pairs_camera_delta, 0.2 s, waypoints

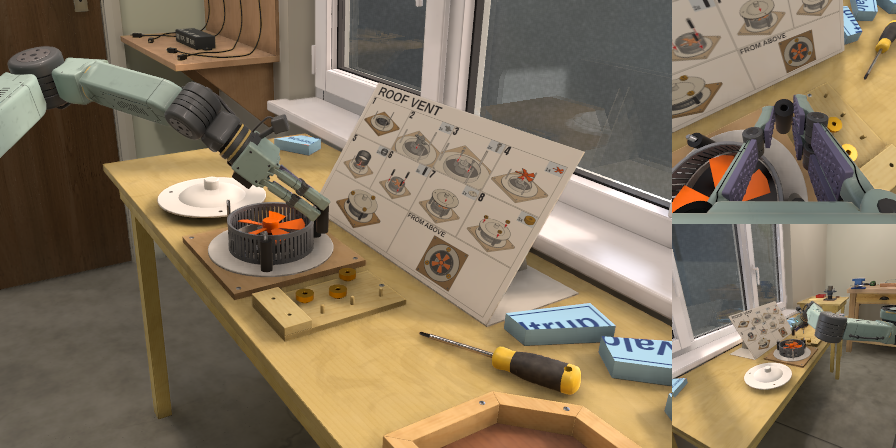R -37 -37 1155, 78 58 25, -1 41 -91, 19. Base. Camera 568, 1 -92 -40

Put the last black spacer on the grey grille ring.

position x=-43 y=-23 z=+24 rotation rx=-0.5 ry=+3.1 rz=+1.6 grip=-12 | base forward=+0 left=+0 turn_left=+0.0
